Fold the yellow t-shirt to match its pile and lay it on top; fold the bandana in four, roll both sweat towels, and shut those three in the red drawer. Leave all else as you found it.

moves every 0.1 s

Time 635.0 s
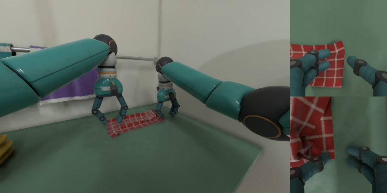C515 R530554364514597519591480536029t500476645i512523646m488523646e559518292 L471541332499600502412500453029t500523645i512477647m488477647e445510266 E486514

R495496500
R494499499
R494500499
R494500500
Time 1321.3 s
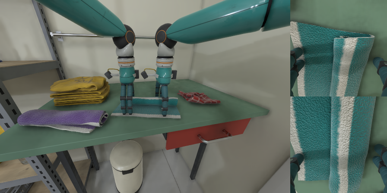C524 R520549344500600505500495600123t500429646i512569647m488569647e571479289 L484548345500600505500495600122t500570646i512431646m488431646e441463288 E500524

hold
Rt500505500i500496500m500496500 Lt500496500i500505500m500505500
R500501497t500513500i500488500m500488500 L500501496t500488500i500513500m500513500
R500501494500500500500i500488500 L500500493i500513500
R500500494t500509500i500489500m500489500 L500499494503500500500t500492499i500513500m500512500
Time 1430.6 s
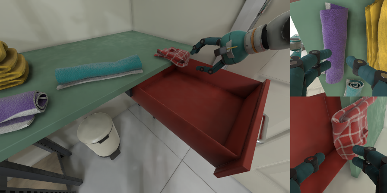C546 R555545346459560569469420551048t500467646i512532647m488532647e631463279 L411512268495600508453491588025t500522645i512480646m488480647e380431202 E482545

hold
hold
R498504501503500502500t500496500i500504500m500504500
R497507501507500504500t500494500i500506500m500507500
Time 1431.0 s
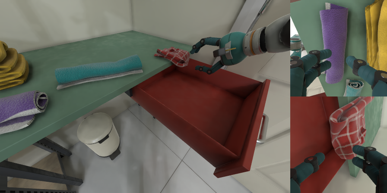C545 R555545347458557571471418549049t500466646i512533647m488532647e631465279 L411512268495600508453491588025t500522645i512480646m488480647e380431202 E482545

R496508502509500506500m500506500
R496506504510500506500
R495506505509500505500e498520500
R494506506508500505500e496519502
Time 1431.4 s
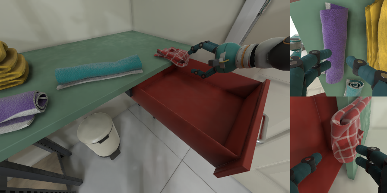C546 R553548349454543577478410537059t500461646i512537647m488538647e631474278 L411512268495600508453491588025t500522645i512480646m488480647e380431202 E482545

R494506508508500505500
R494505509507500504500
R494501509505500503500
R494501508503500502500
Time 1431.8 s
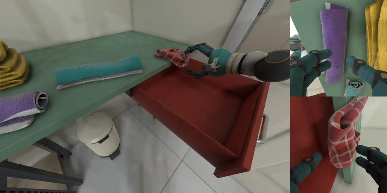C546 R550550352451533581483405528059t500461646i512537647m488538647e629482279 L411512268495600508453491588025t500522645i512480646m488480647e380431202 E482545

R494500509
R494498510501500500500
R494496509
R495495507
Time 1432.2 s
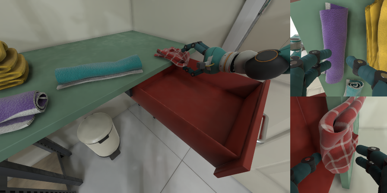C546 R548549356451531581484405526059t500461646i512537647m488538647e627484281 L411512268495600508453491588025t500522645i512480646m488480647e380431202 E482545

R497493505
R498491503
R499494501
hold
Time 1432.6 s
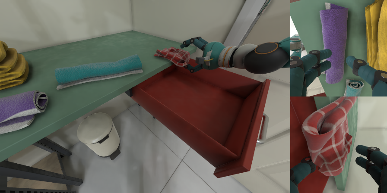C546 R547546358451531582484405526059t500461646i512537647m488538647e627482281 L411512268495600508453491588025t500522645i512480646m488480647e380431202 E482545

hold
R499499502t500504500i500496500m500496500
R497499504t500505500i500495500m500495500
R497500504t500505500i500495500m500495500
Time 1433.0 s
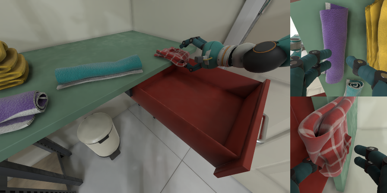C546 R546546359451531582484405526053t500465646i512534647m488535647e626483282 L411512268495600508453491588025t500522645i512480646m488480647e380431202 E482545

R498500502t500505500i500495500m500495500
Rt500505500i500495500m500495500
Rt500505500i500495500m500495500
Rt500505500i500495500m500494500
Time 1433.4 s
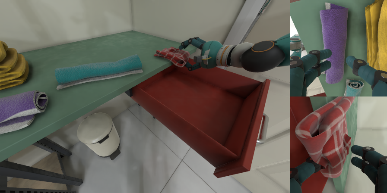C546 R545546359451531582484405526041t500470646i512529647m488529647e626483282 L411512268495600508453491588025t500522645i512480646m488480647e380431202 E482545

R501500499t500505500i500495500m500494500
R502500498t500505500i500495500m500494500
Rt500505500i500495500m500494500
R502500499t500505500i500495500m500494500
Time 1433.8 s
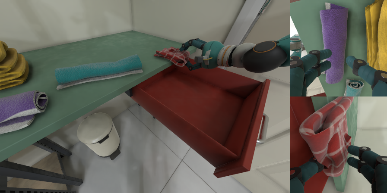C546 R546546358451531582484405526029t500477646i512523647m488522647e626483282 L411512268495600508453491588025t500522645i512480646m488480647e380431202 E482545

R502499498t500505500i500495500m500494500
R502499498t500505500i500495500m500494500
R502500498t500505500i500495500m500494500
R502500498t500505500i500495500m500494500
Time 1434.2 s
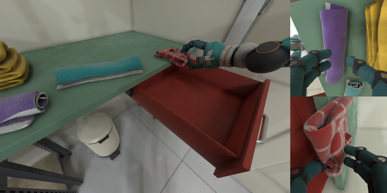C546 R547546358451531582484405526016t500483646i512517647m488515647e627482281 L411512268495600508453491588025t500522645i512480646m488480647e380431202 E482545

Rt500505500i500495500m500494500
R501499499t500505500i500495500m500494500
R501500498t500506500i500495500m500494500
R501500499t500506500i500495500m500493500
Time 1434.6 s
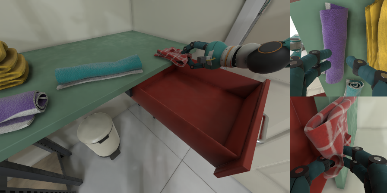C546 R547545357451531581484405526006t500488646i512511647m488509648e628482281 L411512268495600508453491588025t500522645i512480646m488480647e380431202 E482545

R501500499t500506499i500494500m500493499
Rt500507499i500494500m500492499
R500500500t500503499i500494500
Ri500493499m500496498
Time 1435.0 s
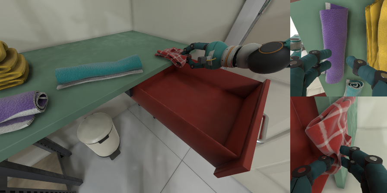C546 R548545357451531582484405526002t500488647i512508648m488506649e628482280 L411512268495600508453491588025t500522645i512480646m488480647e380431202 E482545

Ri500491498
Rt500510496i500494497m500492497
Rt500515494i500492496m500489496
Rt500519491i500490494m500486494
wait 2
Rt500518492
